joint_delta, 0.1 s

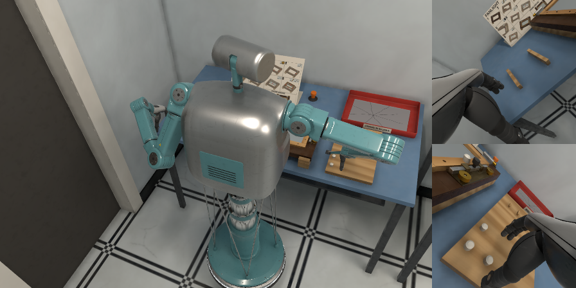R joints -4 83 -47 115 -2 -30 87, 314 -406 70, 0 0 -100, 100 0 0, 82, tips 15 -2 124, 24 93 125, 6 96 125. L joints -33 9 71 130 67 -89 -38, 151 490 196, 0 0 -100, -100 0 0, 96, tips 15 12 123, 21 -106 124, 4 -106 125. Torso joints 426. Base. Camera -910 -423 1401, 60 35 -72, 41 -91 -9

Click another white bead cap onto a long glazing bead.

R466454521458466512496479t500512500i500488500m500487500 L500500499499499500500500 B500500500
